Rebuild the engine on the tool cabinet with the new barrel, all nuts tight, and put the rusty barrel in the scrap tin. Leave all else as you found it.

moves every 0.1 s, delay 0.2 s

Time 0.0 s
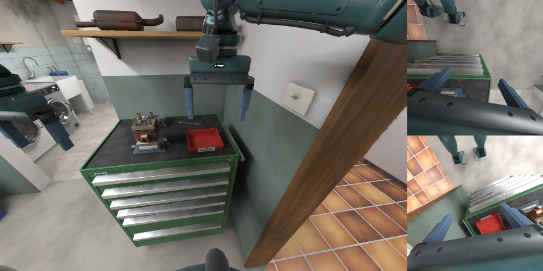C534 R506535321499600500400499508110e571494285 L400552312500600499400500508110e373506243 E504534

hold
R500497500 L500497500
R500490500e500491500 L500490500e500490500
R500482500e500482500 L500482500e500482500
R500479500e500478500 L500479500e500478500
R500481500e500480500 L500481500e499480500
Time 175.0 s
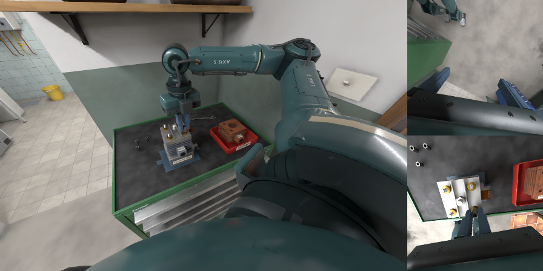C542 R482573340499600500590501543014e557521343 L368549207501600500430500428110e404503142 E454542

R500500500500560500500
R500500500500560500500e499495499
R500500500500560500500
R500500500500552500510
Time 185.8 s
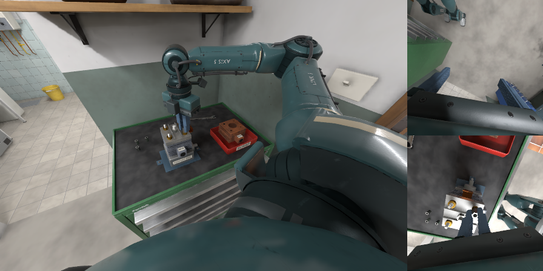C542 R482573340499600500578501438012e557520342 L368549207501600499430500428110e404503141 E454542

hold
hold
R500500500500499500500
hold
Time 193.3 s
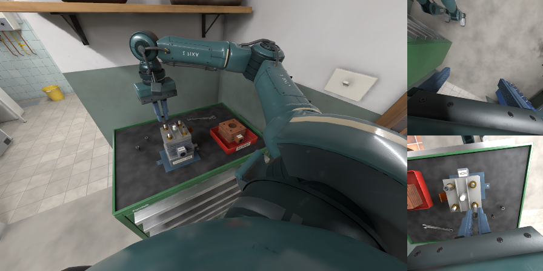C542 R463568346499600500417499444012e538523347 L368549207501600500430500428110e404503142 E454542

hold
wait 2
R500504500
R500508500
R500510500
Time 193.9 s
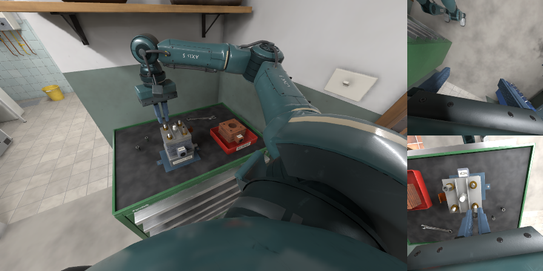C542 R463569346499600500417499444012e538523347 L368549207501600500430500428110e404503142 E454542

R500509500
R500506500
hold
hold
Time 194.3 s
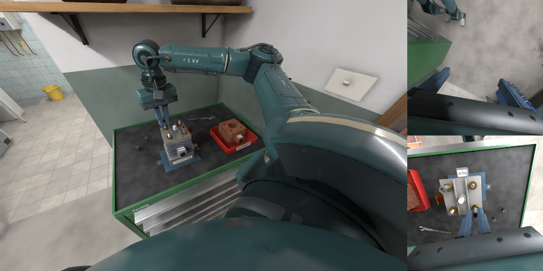C542 R463572346499600500417499444012e538525347 L368549207501600500430500428110e404503142 E454542

R500502500500523500505
R500502500500546500500
R500502500500555500500
R500502500500556500500e500495499
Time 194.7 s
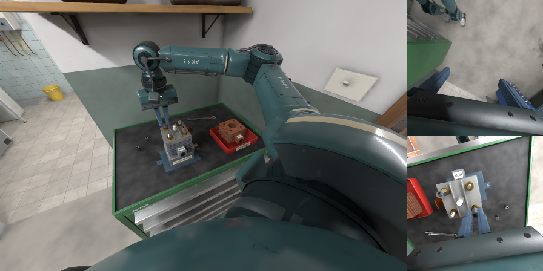C542 R463572346499600500407499464012e538525347 L368549207501600500430500428110e404503142 E454542

R500502500500557500500
R500502500500557500500
R500502500500557500500
R500502500500557500500e500495499
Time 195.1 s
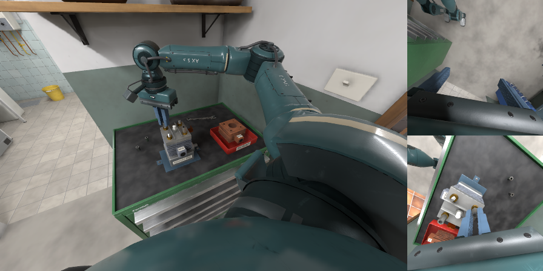C542 R463572346499600500410499544012e538523347 L368549207501600500430500428110e404503142 E454542

R500502500500557500500
R500502500500557500500
R500502500500557500500
R500502500500557500500
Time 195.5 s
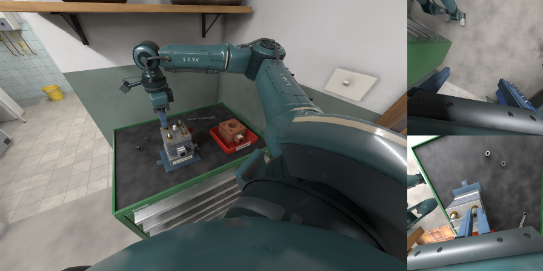C542 R463572346499600500472499596012e538522346 L368549207501600500430500428110e404503142 E454542

R500502500500557500500e500495499
R500502500500557500500
R500502500500556500500
R500502500500556500500
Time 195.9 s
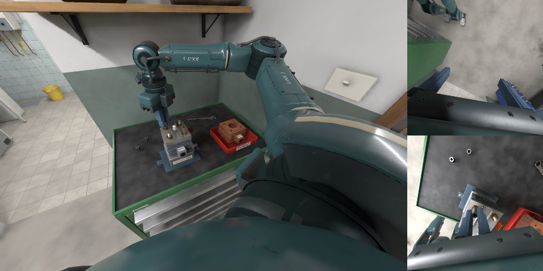C542 R463572346499600500553500585012e538521346 L368549207501600500430500428110e404503142 E454542

R500502500500557500500e500493498
R500502500500557500500
R500502500500557500500
R500502500500557500500
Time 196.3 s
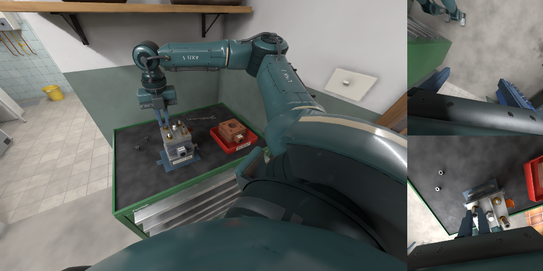C542 R463572346499600500598501518012e538519346 L368549207501600500430500428110e404503142 E454542

R500502500500557500500
R500502500500557500500
R500502500500557500500e500493498
R500502500500549500510
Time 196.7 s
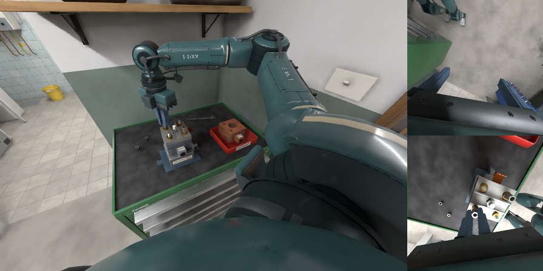C542 R463572346499600500579501439012e538517345 L368549207501600500430500428110e404503142 E454542

R500502500500509500508
R500500501500465500500
R500500501500444500500
R500500500500440500500
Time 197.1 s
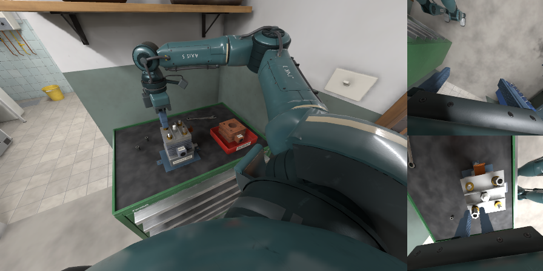C542 R463573346499600500553501415020e538516345 L368549207501600499430500428110e404503142 E454542

R500500500500440500500e501503501
R500500500500440500500
R500500500500440500500
R500500500500439500500
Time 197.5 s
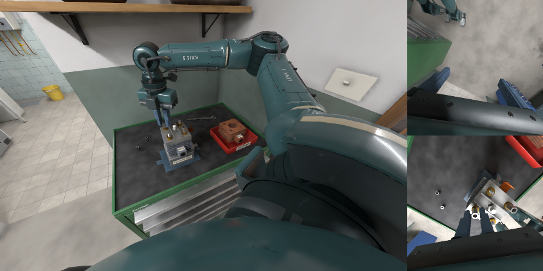C542 R463573346499600500599501487020e538518345 L368549207501600499430500428110e404503142 E454542

R500500500500439500500e500501500
R500499500500439500500
R500499500500440500500
R500500500500440500500
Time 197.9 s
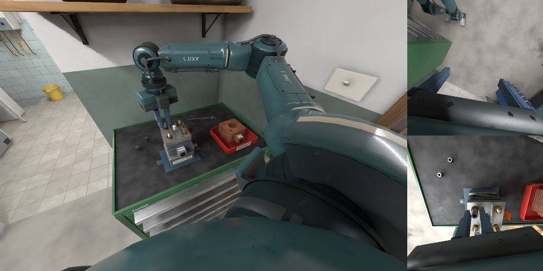C542 R463573346499600500572500570020e538520346 L368549207501600500430500428110e404503142 E454542

R500501500500440500500
R500500500500439500500e500503501
R500500500500439500500
R500500500500440500500
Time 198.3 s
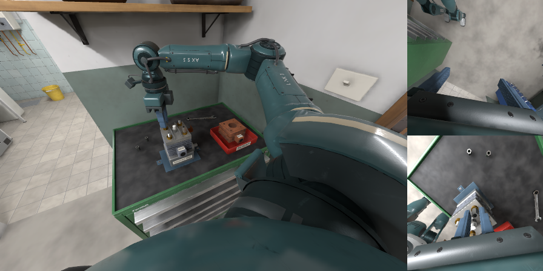C542 R463573346499600500479499598020e538522346 L368549207501600499430500428110e404503142 E454542

R500500500500440500500e499502500
R500500500500440500500
R500500500500440500500
R500500500500439499500
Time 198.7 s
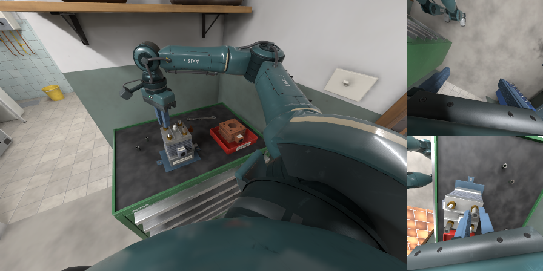C542 R463573346499600501417499555020e538523347 L368549207501600500430500428110e404503142 E454542

R500500500500439499500e499500500
R499500500500440500500
R500500500500440500500
R500500500500444500500
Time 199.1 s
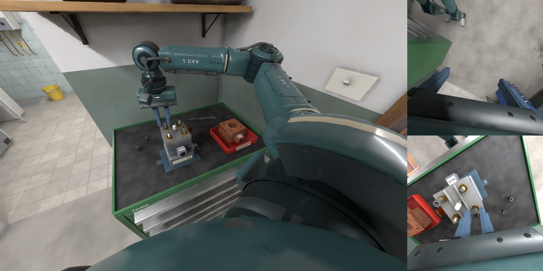C542 R463572346499600500405500469020e538524347 L368548207501600500430500428110e404502142 E454542

R500500500500465500500
R500500500500487500500
hold
hold
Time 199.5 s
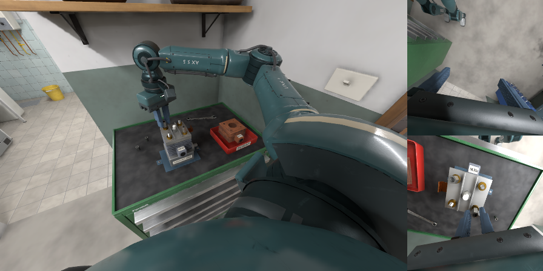C542 R463572346499600500443500418020e538526347 L368548207501600500430500428110e404503142 E454542

R500500500500525500489
R500500500500550500500e500494499
R500500500500560500500
R500500500500560500500
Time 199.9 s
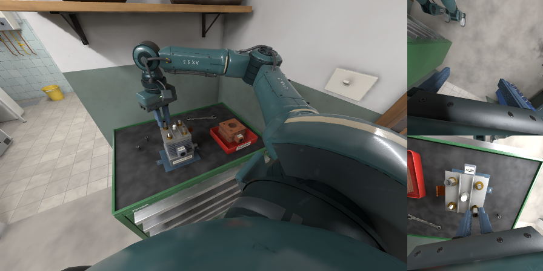C542 R463572346499600500425500434014e538526347 L368548207501600499430500428110e404503142 E454542

R500500500500561500500
R500500500500561500495
R500500500500560500500e501494499
R500500500500560500500
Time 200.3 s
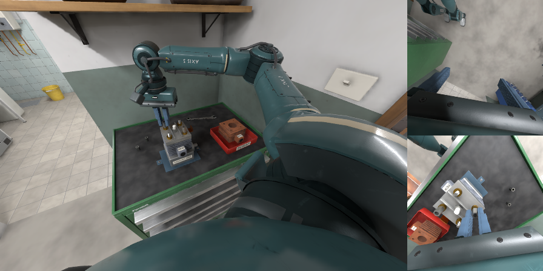C542 R463572346499600500402499517013e538524347 L368548207501600499430500428110e404503142 E454542

R500500500500560500500
R500500500500560500500
R500500500500560500500e500495499
R500500500500561500500
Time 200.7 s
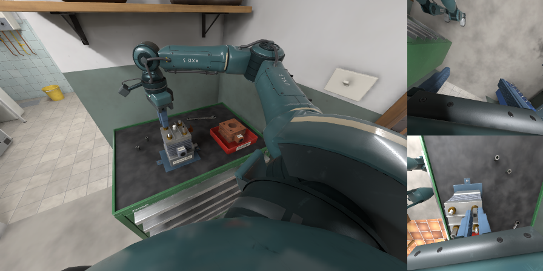C542 R463573346499600500452500588013e538523346 L368549207501600499430500428110e404503142 E454542

R500500500500561500500
R500500500500560500500
R500500500500560500500e500495499
R500500501501560500500
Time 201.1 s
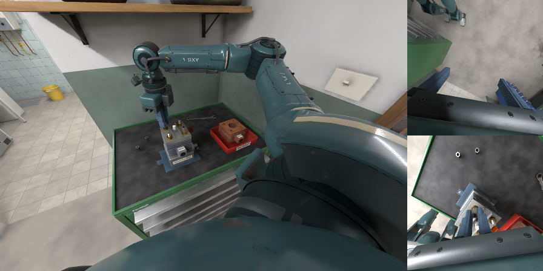C542 R463573346499600500538500592013e538521346 L368549207501600500430500428110e404503142 E454542

R500500501501560500500
R500500501500561500500e500493498
R500500501500561500500
R500500501500560500500
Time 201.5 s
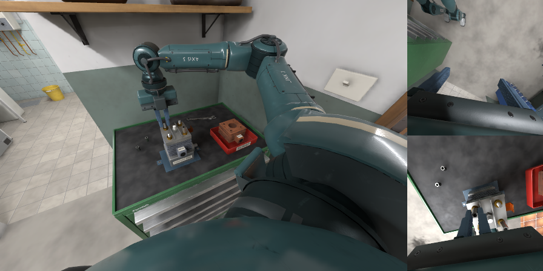C542 R463573346499600500596501528013e538520346 L368549207501600500430500428110e404503142 E454542

R500500501500560500500
R500500501500560500500
R500500501500561500500
R500500501500552500510e500493498
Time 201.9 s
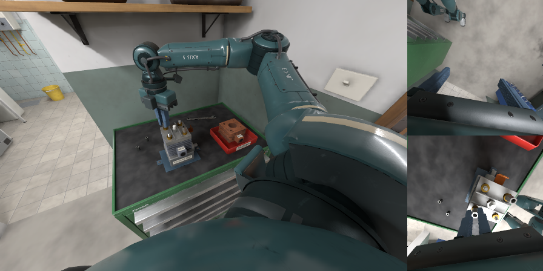C542 R463573346499600500582501442013e538517345 L368549207501600500430500428110e404503142 E454542

R501500501500510500507
R500500500500466500500
R500500499500444499500
R500500500500440499500
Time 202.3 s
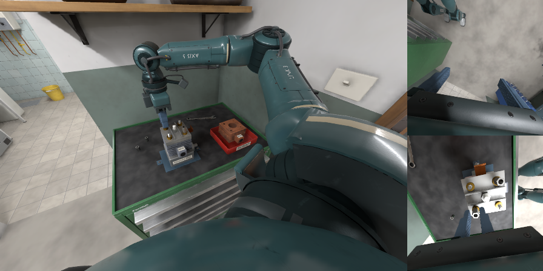C542 R463573346499600500553501415020e538516345 L368549207501600500430500428110e404503142 E454542

R500500500500440500500e500503501
R500500500500439500500
R500500500500440500500
R500500500500440500500
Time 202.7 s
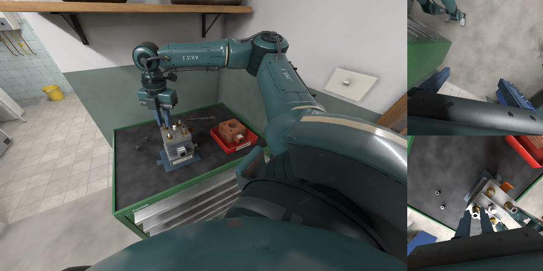C542 R463573346499600500599501487020e538518345 L368549207501600499430500428110e404503142 E454542

R500500500500440500500e501504501
R500500500500439500500
R500500500500439500500
R500501500500439500500e500501500
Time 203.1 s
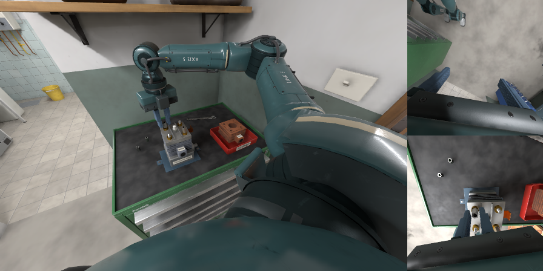C542 R463573346499600501572500569020e538520346 L368549207501600499430500428110e404503142 E454542

R500500500500440500500
R500500499500440500500
R500500500500440500500
R500500500500440500500
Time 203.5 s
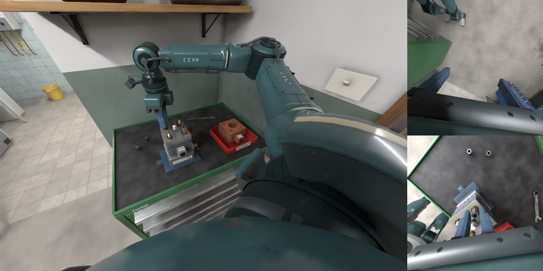C542 R463573346499600501480499598020e538522346 L368549207501600500430500428110e404503142 E454542

R500500500500440500500e499501500
R500500500500440499500
R500500500500440499500
R500500500500439500500
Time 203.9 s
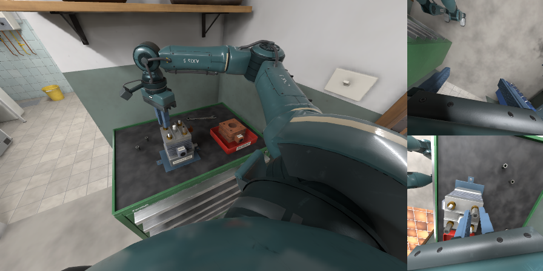C542 R463573346499600500417499555020e538523346 L368548207501600500430500428110e404502142 E454542

R500500500500439500500
R500500500500440500500e500500500
R500500500500440500500
R500500500500444500500
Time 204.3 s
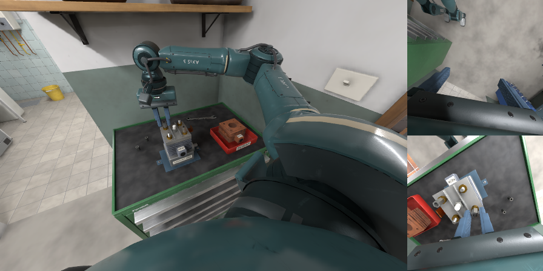C542 R463573346499600501405499469020e538525347 L368548207501600500430500428110e404503142 E454542

R500500500500464500500
hold
R500500500
hold
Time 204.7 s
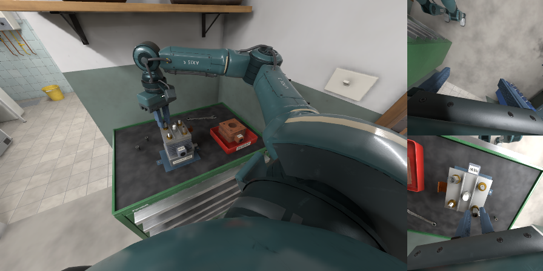C542 R463572346499600500443500418020e538526347 L368548207501600499430500428110e404503142 E454542

R500500500500504499489
R500500500500525500500
R500500500500547500500
R500500500500558500500e500494499
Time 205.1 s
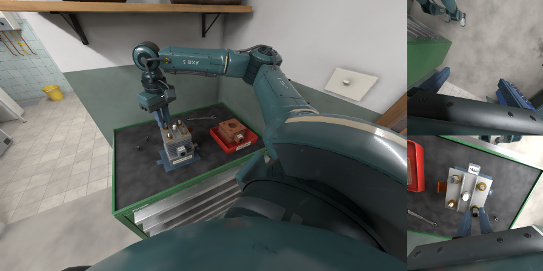C542 R463573346499600500438500421015e538526347 L368548207501600499430500428110e404503142 E454542

R500500500500560500500
R500500500500561500494
R500500500500561500500
R500500500500560500500
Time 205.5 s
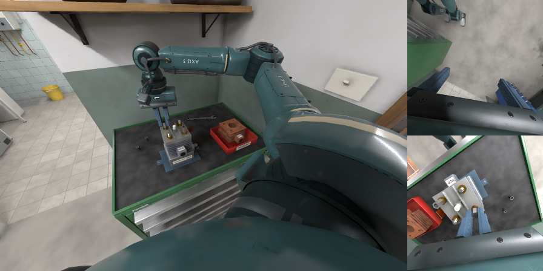C542 R463573346499600500400499495014e538524347 L368548207501600500430500428110e404503142 E454542

R500500500500560500500e501494499
R500500500500561500500
R500500500500560500500
R500500500500560500500
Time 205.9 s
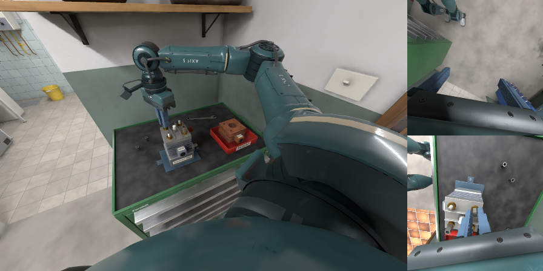C542 R463573346499600500434500575014e538523347 L368549207501600500430500428110e404503142 E454542

R500500500500561500500
R500500500501561500500e501495499
R500500500501560500500
R500500500500560500500
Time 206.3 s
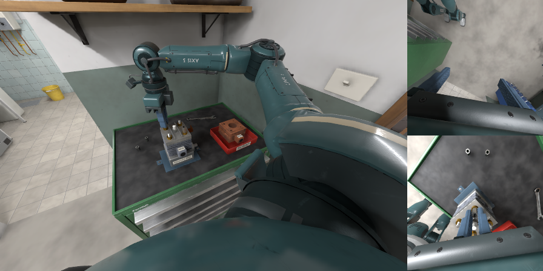C542 R463573346499600500517500599014e538522346 L368549207501600499430500428110e404503142 E454542

R500500500500560500500e500495499
R500500500500560500500
R500500500500560500500
R500500501500560500500e500493498
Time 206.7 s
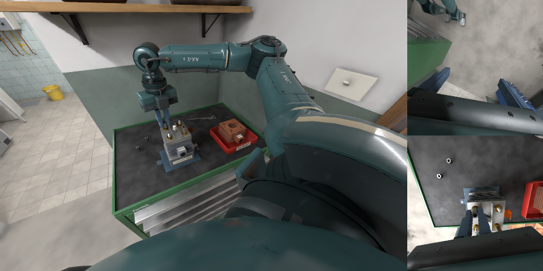C542 R463573346499600500587501549014e538520346 L368549207501600500430500428110e404503142 E454542

R500500501500561500500
R500500501500561500500
R500500501500560500500
R500500501500560500500
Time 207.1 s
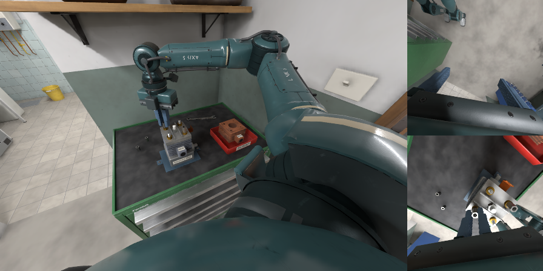C541 R463573346499600500592501462014e538518345 L368549207501600500430500428110e404503142 E454542

R500500501500552500510
R500500501500511500506e500496499
R500500500500467500500
R500500499500445500500
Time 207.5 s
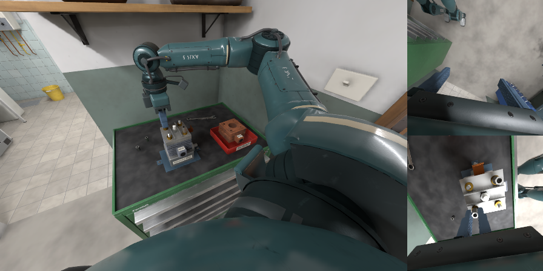C542 R463573346499600500541501409019e538517345 L368549207501600500430500428110e404503142 E454542

R501501500500441500500
R500500500500441500500
R500500500500441500500e499501500
R500500500500441500500
